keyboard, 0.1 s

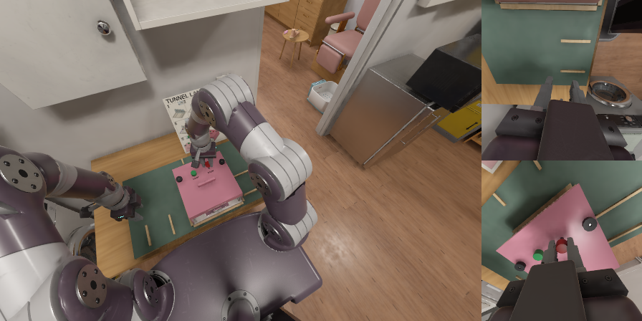R -144 670 417, 0 100 0, 100 0 4, 22. L -372 653 198, -1 100 0, 29 1 -96, 36. Base. Camera 830, 0 84 54, 100 0 0

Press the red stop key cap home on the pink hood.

R> x22
